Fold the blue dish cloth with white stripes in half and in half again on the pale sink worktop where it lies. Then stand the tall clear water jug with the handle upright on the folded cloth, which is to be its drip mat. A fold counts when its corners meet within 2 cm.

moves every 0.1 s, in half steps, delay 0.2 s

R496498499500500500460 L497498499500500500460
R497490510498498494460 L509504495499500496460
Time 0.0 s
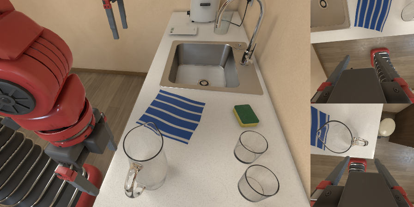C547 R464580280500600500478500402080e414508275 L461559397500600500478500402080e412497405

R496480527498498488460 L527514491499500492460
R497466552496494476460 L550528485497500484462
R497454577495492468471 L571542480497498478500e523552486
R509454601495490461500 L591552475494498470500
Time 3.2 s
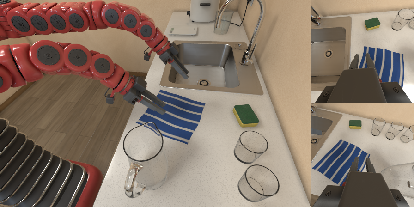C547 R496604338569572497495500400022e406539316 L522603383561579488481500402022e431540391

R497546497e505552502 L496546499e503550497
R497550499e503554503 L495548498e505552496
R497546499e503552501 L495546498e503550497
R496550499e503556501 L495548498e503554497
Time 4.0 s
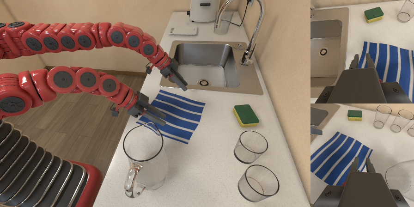C547 R496620338569572497495500400022e406556316 L522620383561579488481500402022e431556391

R497542499e503548501 L495540498e503550497
R497526499 L496524499
hold
hold
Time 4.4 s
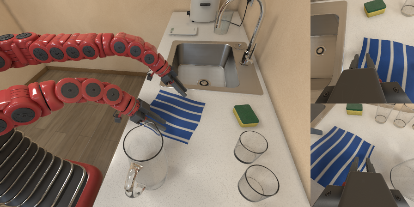C547 R496628338569572497495500400022e406565316 L522628383561579488481500402022e431565391

hold
R495498498
L495498498
hold
R499502496 L495502498
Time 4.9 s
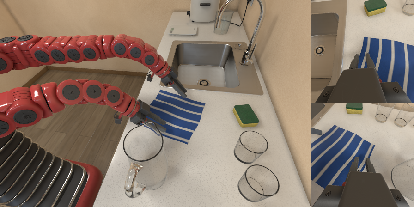C547 R496629338569572497495500400022e406567316 L522629383561579488481500402022e431567391

R502518495 L496518499
R506536492 L496536501
R504546492 L496548501
R502544493 L496544501
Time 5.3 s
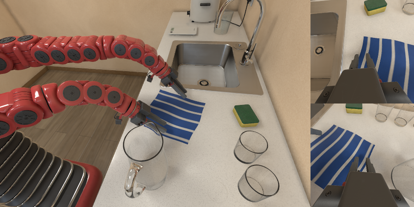C547 R497631338569572497495500400022e407567316 L522631383561579488481500402022e431568391

R499530496 L496528499
hold
hold
hold
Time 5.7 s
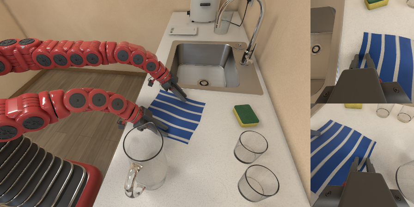C547 R498637337570572497496500400022e407573317 L522637383561579488481500402022e431572390

R497506499501500502492 L495504498501500502492
R499506503 L494504494
R500504506501500502492 L492504488501500502492
R503504509501500502492 L489504487501500502494
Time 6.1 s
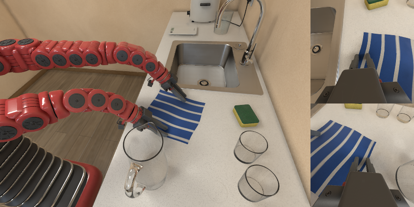C547 R498637337570571497496500400022e407574317 L522637383561578488481500402020e431573389

R504504511501500502494 L489504487
R503504509 L490504489501500502494
R500506506503500501497
hold
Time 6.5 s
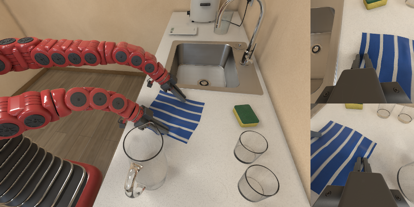C547 R499637339570572497496500400007e408573319 L522637382561578489481501402014e431572389

R496506501501500502497 L493504498499500503497
L495506498499500503497
hold
hold
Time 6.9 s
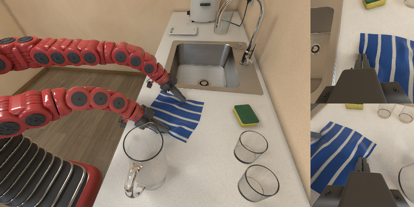C547 R499637339570572497495500400001e408573320 L521637381561579489481500402002e431571389

L495504498500500500497
hold
hold
L494506500501500502500
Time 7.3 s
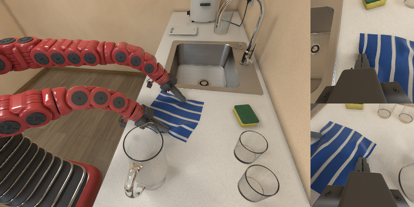C547 R499637339570572497495500400001e408573321 L521637381561578489481500402002e431572389

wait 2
R497486497 L497486497
R501464496 L499464496
R504432494 L502430495
R504402492 L502402495
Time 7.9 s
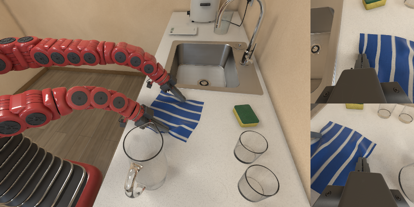C547 R499637339569572497495500400001e408573320 L521637381561578489481500402002e430572389

R502384489e506422487 L503384497
R502378489e505432484 L506378494
R503380490e502454487 L508380493
R506386492 L508384493
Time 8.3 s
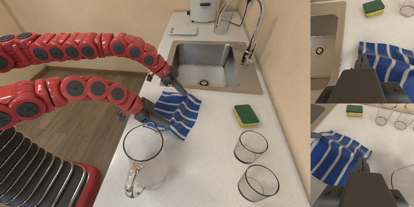C547 R500625338569572497495500400001e409562319 L522625380561579489482500402002e431563390

R503406490e504474494 L504404494e514446487
R502426493e504476499 L503420497e513464487
R499454496e504486501 L499452496e510482486
R497478497e504490505
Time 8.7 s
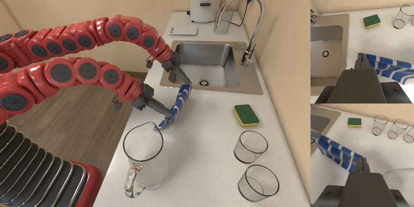C547 R501607337569572497495500400001e409554316 L524607380561579489482500402002e432553389

Re505492502 L497490499
hold
hold
R497496497
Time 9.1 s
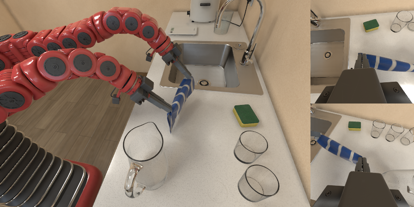C547 R502602337569573497495500400001e409553317 L525602380560579489482500402002e433552387

hold
hold
L493498498
L490496497
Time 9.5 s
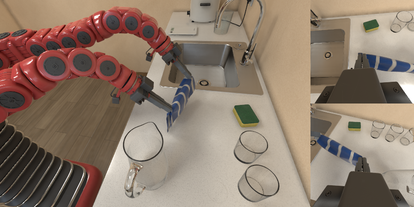C547 R502602337569572497495500400001e409553317 L525601380561579489482500402002e433551387

hold
L495496498
hold
hold
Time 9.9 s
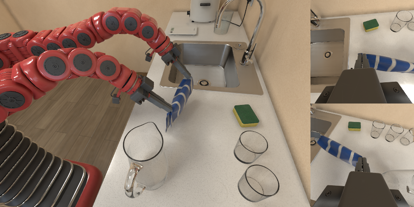C547 R502601337569572497495500400001e409553317 L524602379560579489482500402002e432553387

hold
hold
hold
hold
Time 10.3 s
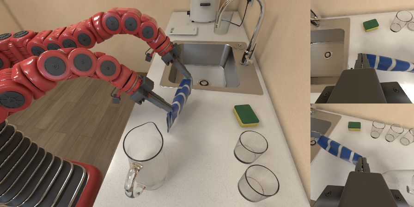C547 R502601337569572497495500400001e409553317 L524602379560579489482500402002e432553387

hold
hold
hold
hold
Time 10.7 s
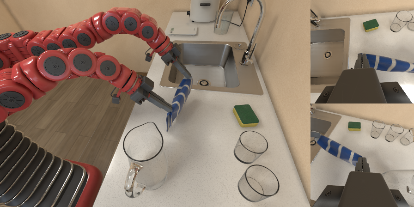C547 R502601337569572497495500400001e409553317 L524601379560579489482500402002e432553387

hold
hold
hold
hold
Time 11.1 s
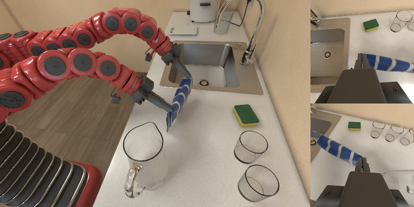C547 R502601337569572497495500400001e409553317 L524601379560579489482500402002e432553387

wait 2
R483516506 L483516506
R468538513 L468538513
R451564523 L451564523
R439580531 L440578529
R431584534 L434582535
R426586536 L428584537
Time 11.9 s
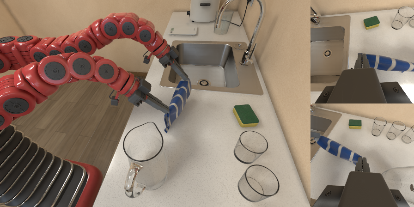C547 R498606339569572497495500400001e407559317 L521606381560579489482500402002e430562388

R424584538 L425584540
R424584538 L425584540
R426578536 L427580540
R428568537 L426576538
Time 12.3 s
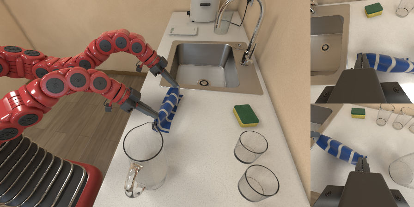C547 R488620345569572497496500400001e397575322 L510620387561579489481500402002e422582388

R433554533e431564547 L431558534
R440540529e440554546 L443538530
R460522518 L460524518
R475510508
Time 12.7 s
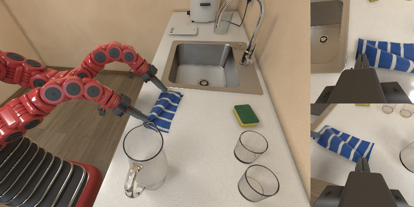C547 R477632351569572497496500400001e386587328 L499632393561579489482500402002e413596388

R490502501 L490504501
hold
L497498499
hold
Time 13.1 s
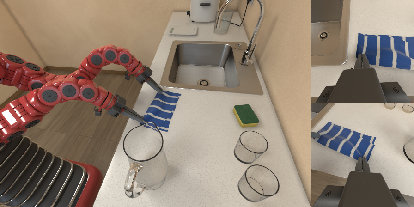C547 R472635353569572497495500400001e380592333 L494635396561579489482500402002e409600388

hold
hold
R496494499 L499496498
L499494498
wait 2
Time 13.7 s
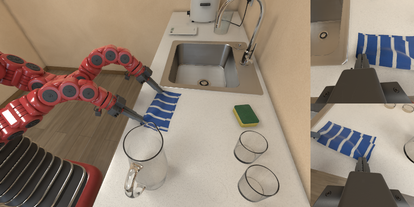C547 R472635353569572497495500400001e380592333 L494635396561579489482500402002e409600388

hold
R518486490 L516486492
R538472481502498499500 L535474484
R556454472502494499500 L552456478
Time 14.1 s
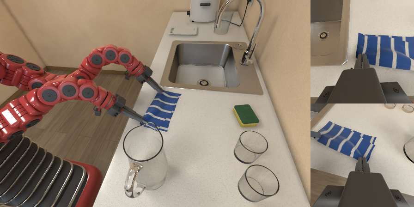C547 R472635353569572497495500400001e380591333 L494635396560579489482500402002e410599388

R566440469502492499500 L559440476500498500500
R567426469500492500500 L561430473
R566424469500492500500 L561422475499496498500
R566420471500492500500 L559422474499496498500
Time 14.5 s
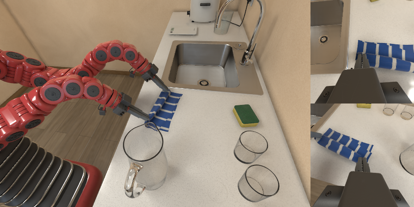C547 R480628350569572499498500400001e387586328 L502629393560579489482500402002e415593389

R566420471502490499500 L557422476501494497500
R564430472500490500500 L550432479
R562440470502490499500 L547436482501494497500
R556454472500490500500 L537450485
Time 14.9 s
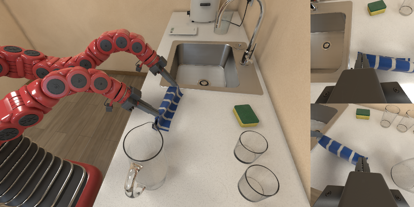C547 R491617346569572502502500400001e399573321 L512617389561579490484500401002e423580389

R551460476502490499500 L527460487500496500500
R534474482 L518470490
R517486488502496499500
hold
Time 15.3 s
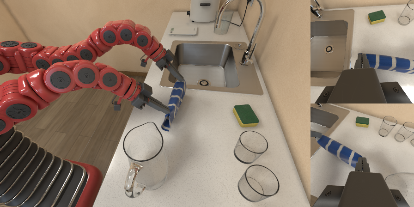C547 R501610342569572505508500400001e408560315 L519610387561579492486500401002e428569389

hold
hold
hold
hold
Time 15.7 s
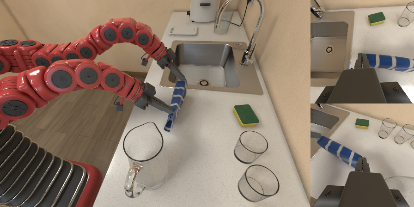C547 R503608341569572507509501400001e410557314 L519609386561579492487500401002e429566389

hold
R494498496
hold
hold
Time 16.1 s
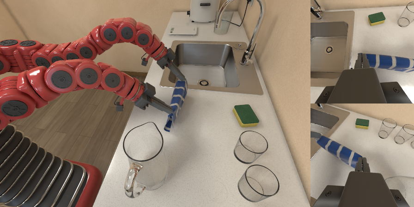C547 R503609341569572507509500400001e410557314 L519609386561579492487500401002e429566389

hold
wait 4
R490516501 L486514503
R483538506499500503500 L473530509
R472558510499500504500 L458550514
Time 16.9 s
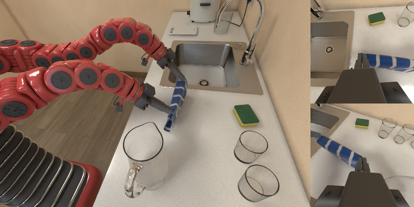C547 R502609341569572507509500400001e410557314 L519609386561579492487500401002e429566389

R464564512500500506500 L451562517
R455564515500500506500 L446564521
R449564517500500506500 L439568521
R443562519499498509500 L438568521
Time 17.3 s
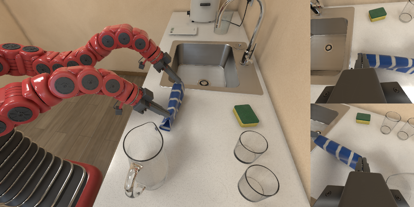C547 R499616342568573506509500400001e408563315 L515615388561579492487500401002e425576388

R443560519499498509500 L440562523
R443554519499500509500e472538512 L438560523
R447544518500500506500e473534509 L439552521
R451536517500500506500 L446538521
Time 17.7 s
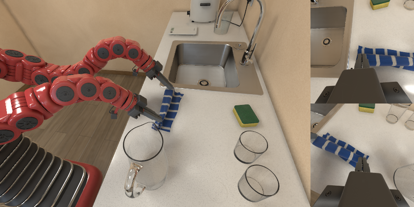C547 R491627345564576506509500400001e404572316 L505626392561579492487500401002e418589387

R455528515 L451528517
R469516508 L466514512
hold
hold
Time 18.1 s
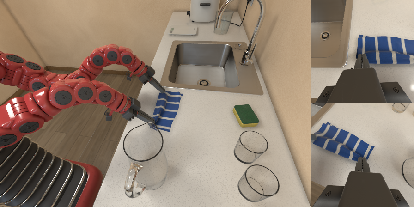C547 R484633348562578506509500400001e399577317 L497634395561579492487500401002e411598386

hold
hold
hold
R496496499500500500539 L498498501500500500540
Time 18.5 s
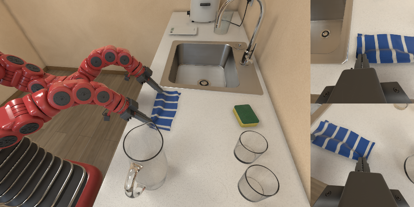C547 R482635349561579506509500400001e397578318 L494635396561579492487500401002e409600386

L498498501500500500540
L498498501500500500540
R497498499 L497496499500500500540
L497496497500500500527
hold
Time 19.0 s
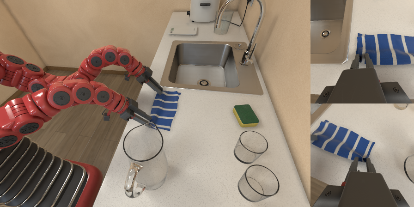C547 R482635349561579506509500400032e397578318 L494635396561579492487500401025e409600386

hold
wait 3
R496484499501500502500 L496486499501500502500
R491464499500500506500 L492464501500500506500
R488432496500496506500 L490450497501500508500
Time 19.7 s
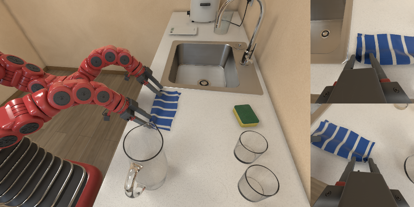C547 R482635349561579506509500400040e397578318 L494635396561579492487500401044e409600386

R483404489499492504500e500454487 L492446488501502508500
R480382477500486500500e485470488 L494458477503504508500
R481368469501480496500e476486498 L498470469502506506500
R478368459500478494500e477494508 L502480463502506506500
